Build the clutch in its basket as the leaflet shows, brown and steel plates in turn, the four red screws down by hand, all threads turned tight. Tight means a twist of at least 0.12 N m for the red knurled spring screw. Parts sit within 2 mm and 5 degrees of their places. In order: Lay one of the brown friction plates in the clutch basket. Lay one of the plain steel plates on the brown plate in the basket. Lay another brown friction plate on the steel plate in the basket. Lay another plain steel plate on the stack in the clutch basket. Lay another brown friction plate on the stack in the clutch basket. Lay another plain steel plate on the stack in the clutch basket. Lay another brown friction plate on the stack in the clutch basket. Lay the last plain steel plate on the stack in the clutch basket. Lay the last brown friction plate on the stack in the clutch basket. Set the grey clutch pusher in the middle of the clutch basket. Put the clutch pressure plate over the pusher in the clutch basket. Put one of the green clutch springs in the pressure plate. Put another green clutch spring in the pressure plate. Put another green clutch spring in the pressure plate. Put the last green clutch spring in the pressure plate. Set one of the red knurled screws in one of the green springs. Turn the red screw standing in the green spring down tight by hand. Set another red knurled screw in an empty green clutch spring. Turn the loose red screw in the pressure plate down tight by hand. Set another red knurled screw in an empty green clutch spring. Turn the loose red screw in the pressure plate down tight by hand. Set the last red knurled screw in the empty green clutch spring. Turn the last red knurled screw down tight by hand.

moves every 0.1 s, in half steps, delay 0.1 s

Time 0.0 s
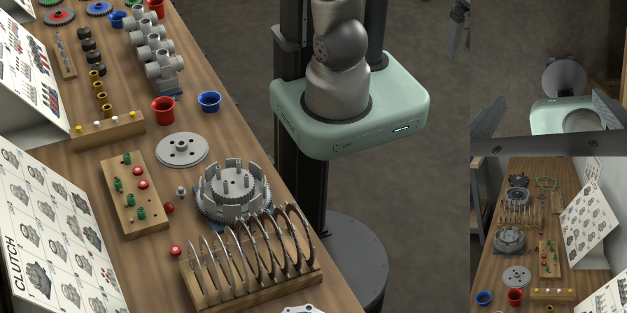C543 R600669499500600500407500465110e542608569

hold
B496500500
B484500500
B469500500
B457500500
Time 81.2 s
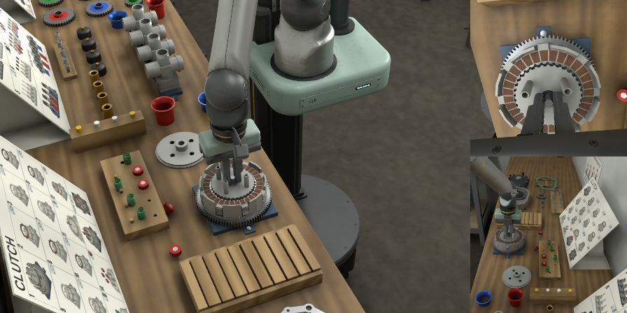C543 R488740492500600500406500465011e507620557

hold
R500500500500500500513
hold
hold
hold
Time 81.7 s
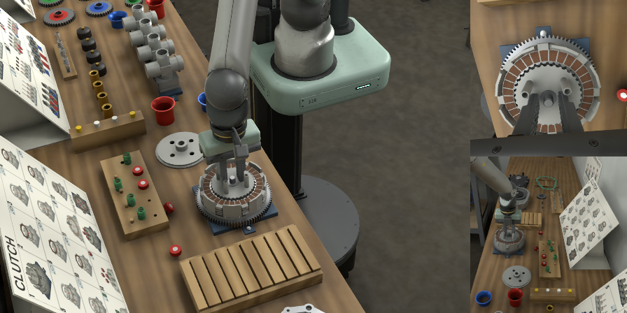C543 R488740492500600500406500465024e507620557

R500488500
R500468500
R492450512499502499519
R478442533500504500500
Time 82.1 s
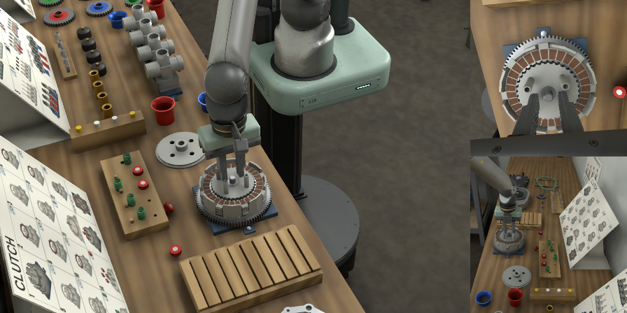C543 R487733493500600500406500465024e509618561

R458452558500508500500
R441478584501512499500
R429496601501512499500
R424502605500512500500
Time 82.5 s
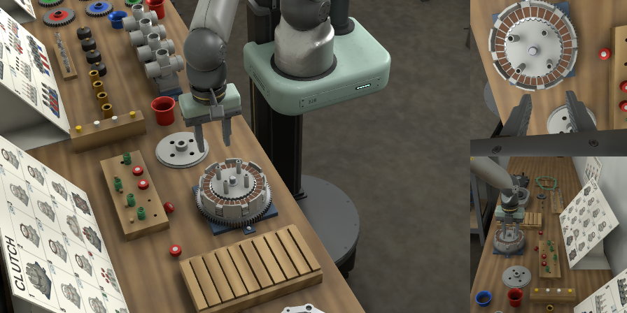C543 R475727511500600500404500473043e511613573

R429508601500514500500
R434518594500512500500
R447536573501512501500
R466558546501514501500
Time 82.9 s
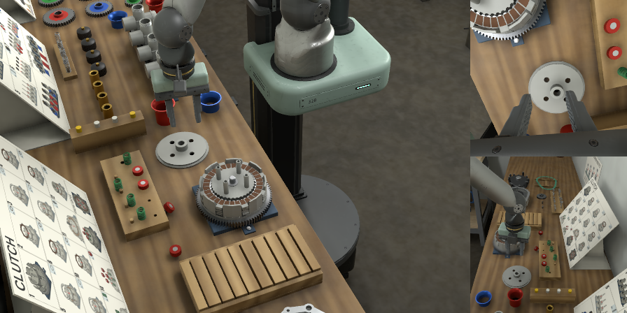C543 R460731531500600499402500482043e508612578

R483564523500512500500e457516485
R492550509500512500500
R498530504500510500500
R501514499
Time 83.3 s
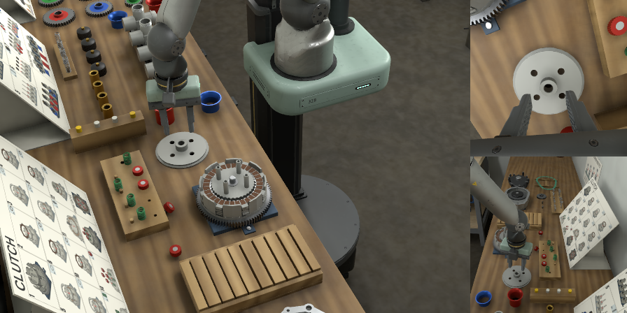C543 R458743534501600499400501491043e501615575

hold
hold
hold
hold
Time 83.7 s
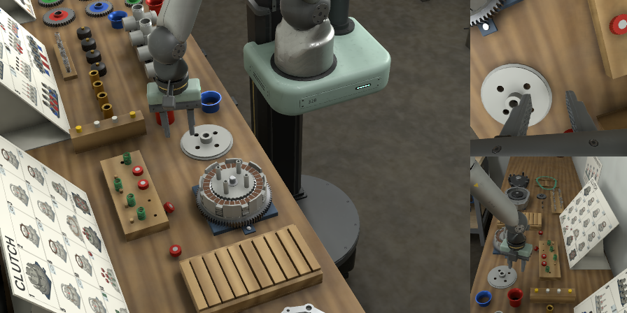C543 R458743534500600499400500491043e501615575

R512492505
R528484513
R550488523501500501500
R561498526
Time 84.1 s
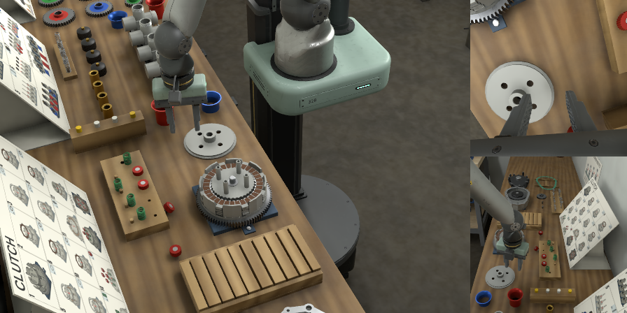C543 R464741537500600500400500491043e506613578

R550508520501498499500
R528514513
R510510505
R503502500
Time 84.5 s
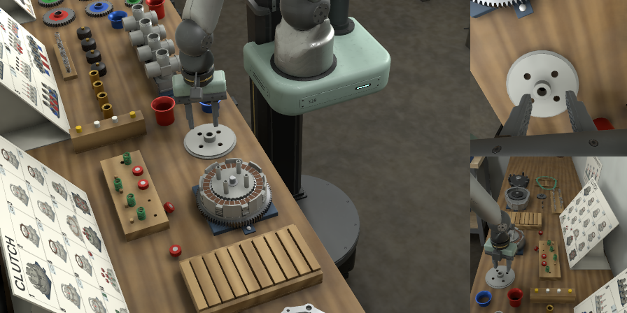C543 R472743540500600500400500491043e509612579

hold
R500500500
R501502501
R508508503
R514516506
R511528503
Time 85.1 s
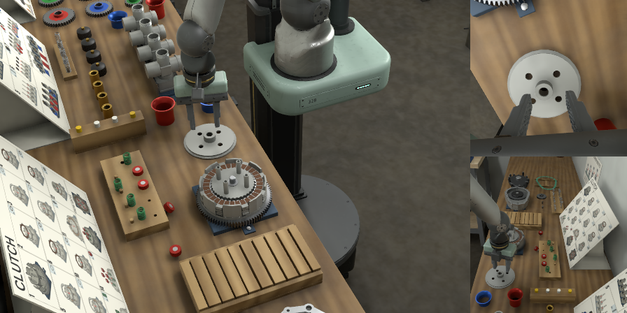C543 R473744541500600500400500491043e509612579

R503536500
R500536500
R500530500
R500516500499500501500
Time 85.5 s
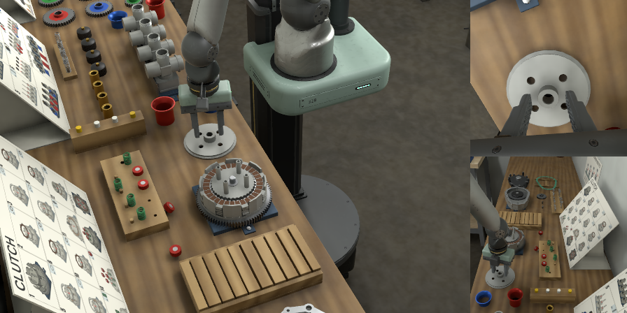C543 R474752541500600500400501490043e504615574

R500504500499500501460
R501500501500500500460
R500500500500500500471
hold
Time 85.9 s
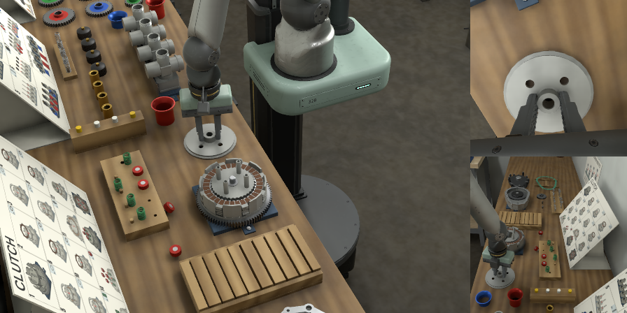C543 R474753541500600500400500490027e503615573

R500496500
R500478500500496500500
R500454500500492500500
R500422500500490500500
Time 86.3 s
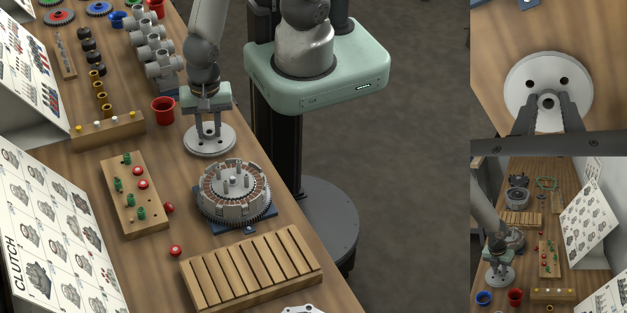C543 R474748541500600500401500487028e507613577

R500398494500490500500
R509398474500490500500
R515418444500490500500
R524454409501490499500
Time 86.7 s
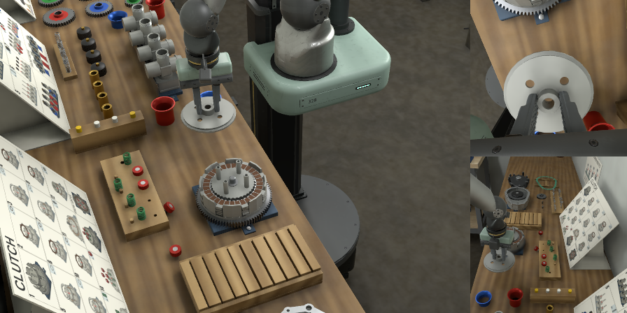C543 R476727535500600500402500479028e520608587

R532486386501490499500
R536500375500490500500
R537500376499490501500
R532500386497490500500e468524437
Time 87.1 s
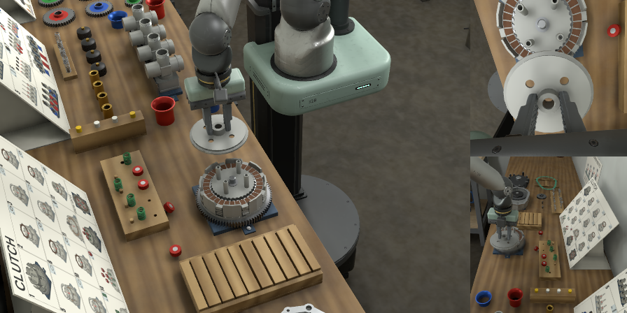C543 R483725508500600501404500472028e514612573

R529504400499490499500e471526443
R519512435499492499500
R510520467499492501500
R502514490499494501500
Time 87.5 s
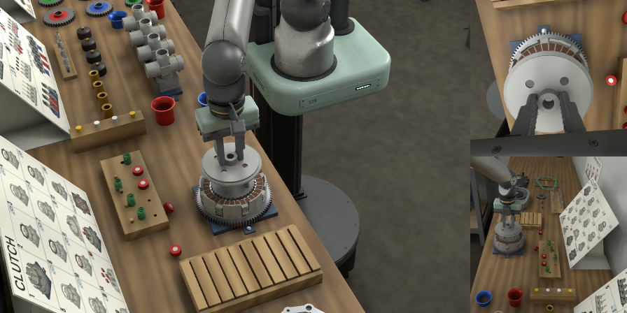C543 R488727493500600500406500465028e509617563

hold
R499500501
hold
R500502500
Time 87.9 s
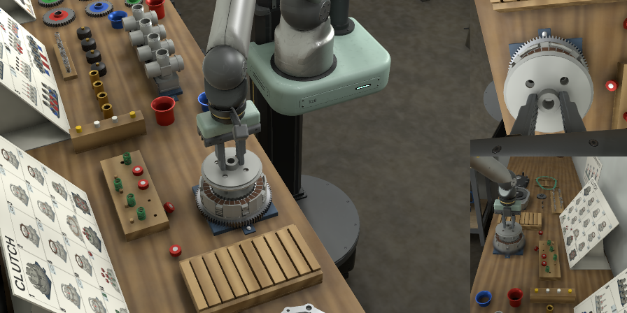C543 R488728492500600500407500464028e509617563

R501510501
R501522501500502500500
R500530500
R499532499
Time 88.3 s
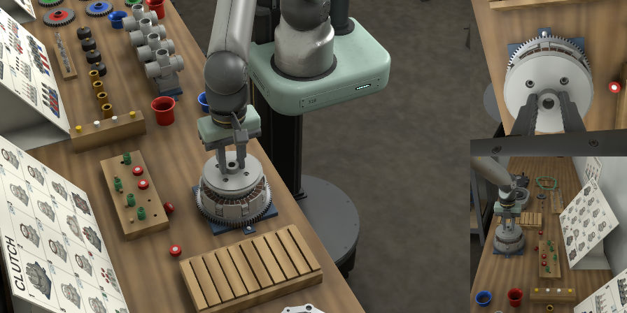C543 R488734492500600500406500465028e508618561

R500530500
R500526500
R500514500
hold
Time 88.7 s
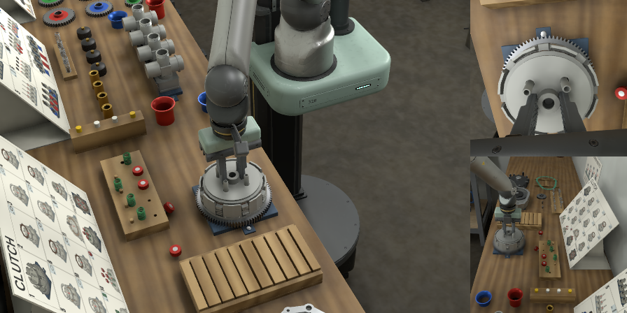C543 R488738492500600500406500465028e506620558

hold
R500500500500500500510
hold
hold
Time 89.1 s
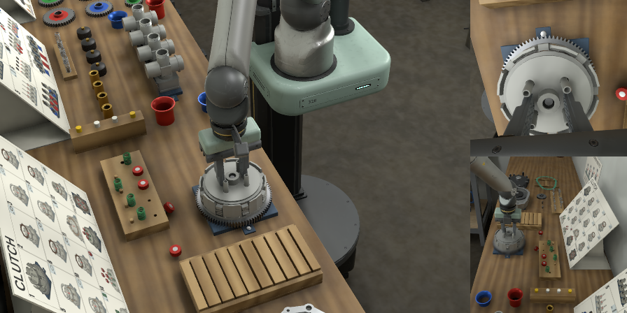C543 R488738492500600500406500465038e506620558

hold
R500498500
R500484500
R497466500501500499491
R480452496
R457448488
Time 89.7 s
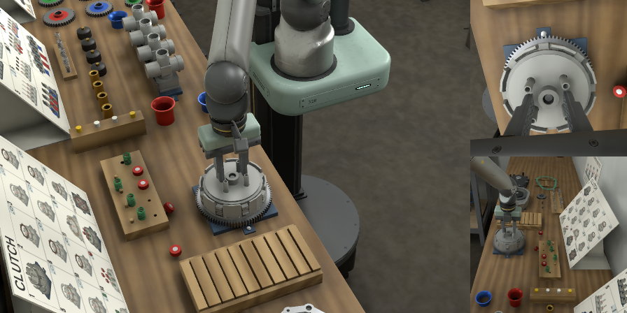C543 R486732492500600500406500465029e507618561

R425466479
R401490470
R390500467
R389502468
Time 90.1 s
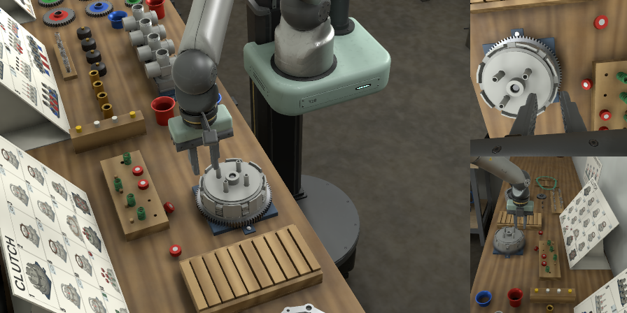C543 R469727487501600501406501465029e499623557

R393508470
R400514471e439548474
R426532477
R453552486
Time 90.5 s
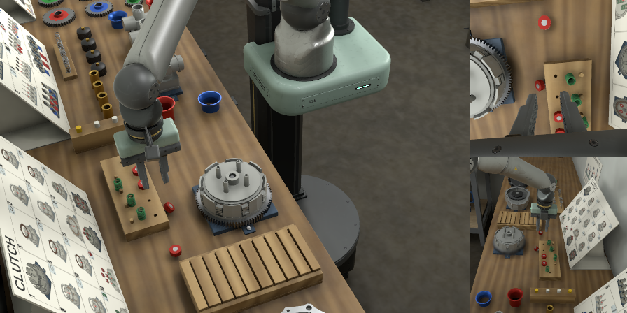C543 R445731480501600501406501465029e486634550

R476550492
R492536497499500501500
R500518500
hold
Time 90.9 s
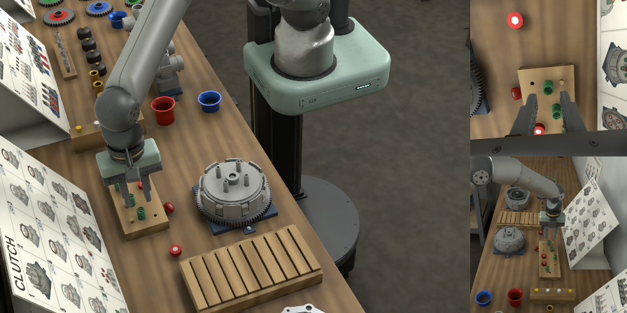C543 R441739479500600500406500465029e483638547

hold
R500514497
R500526497
R501530499
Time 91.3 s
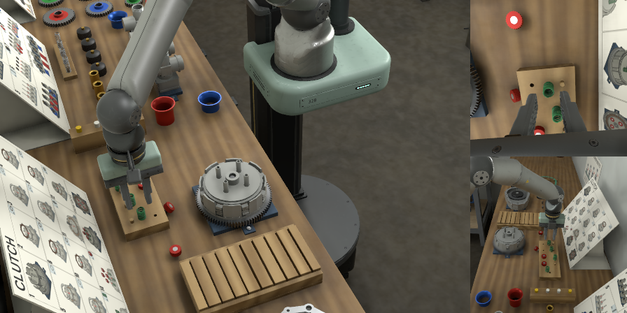C543 R441742479500600500406500465029e482640546

R501524499
R500514500
R499504501500500500472
hold
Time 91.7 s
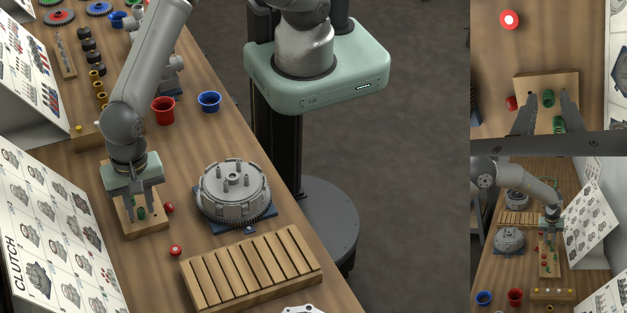C543 R442746479500600500406500465029e481641545

R500500500
hold
R500498500
R500480500
R503456500
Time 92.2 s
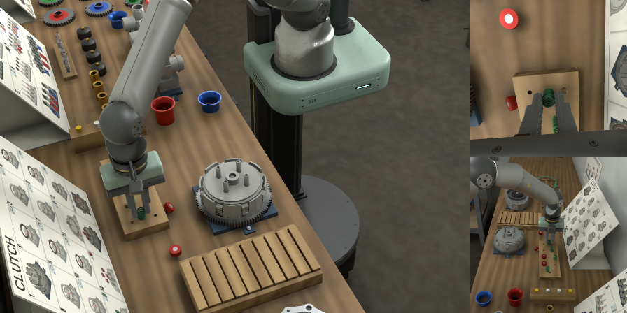C543 R441745479500600500406500465015e482640546

R513428502
R531412505
R567424510
R600448516
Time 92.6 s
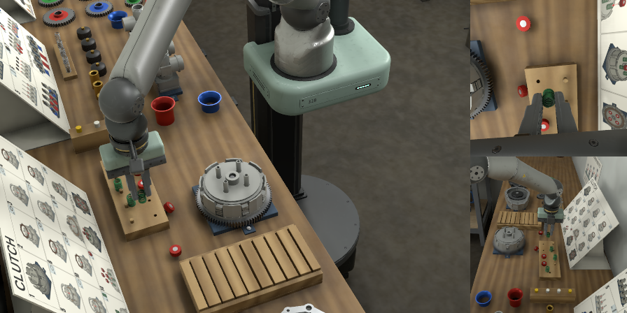C543 R449727480500600500406500465015e490631552

R616474520
R619492520
R611500517
R597502516
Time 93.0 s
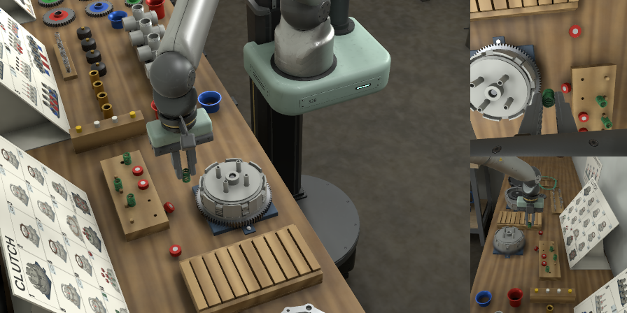C543 R475724484500600500406500465015e503621558

R563512511
R531520505
R510516502
hold
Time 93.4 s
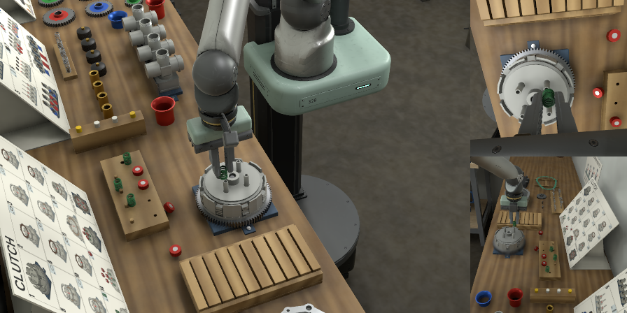C543 R484727486500600500406500465015e507619558

hold
R499500499
hold
R499508499
R499516499
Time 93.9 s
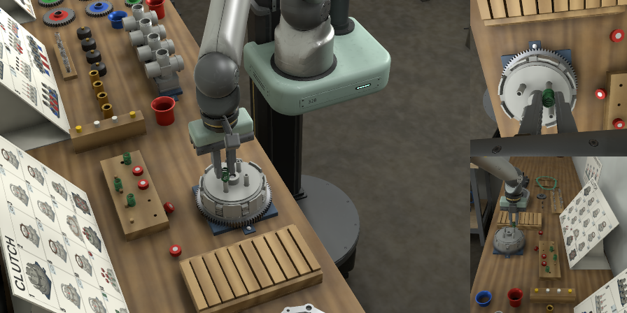C543 R484728485500600500406500465015e507620558

R499524499
R499528499
R500526500
R500522500
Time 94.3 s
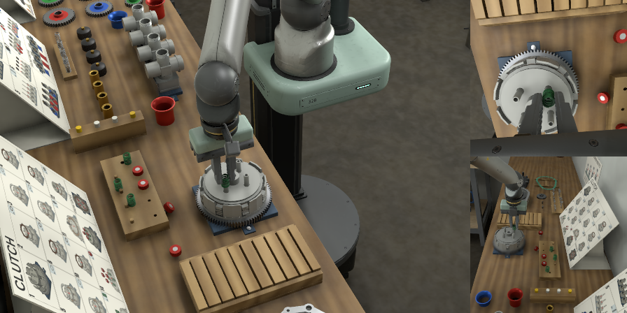C543 R484733485500600500406500465015e505621555

R500512500
hold
hold
R500500500499500501511
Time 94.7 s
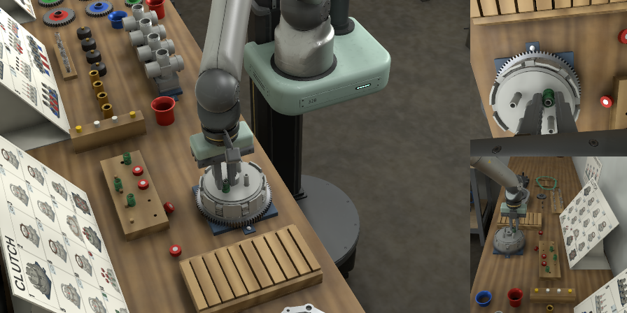C543 R484735485500600500406500465015e505622555

hold
hold
hold
R500496500
R497478500
